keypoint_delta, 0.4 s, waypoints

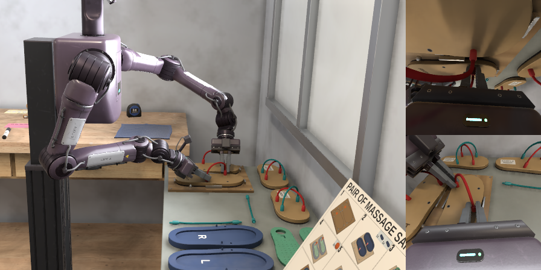R 36 610 1665, 81 52 28, 33 0 -94, 11. L 109 612 1752, 0 81 -59, 100 -1 -1, 11. Base. Camera 657, 1 26 96, 100 -4 0

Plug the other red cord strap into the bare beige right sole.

R500512500500505488493505508 L500511499489502504509502504 B500500500
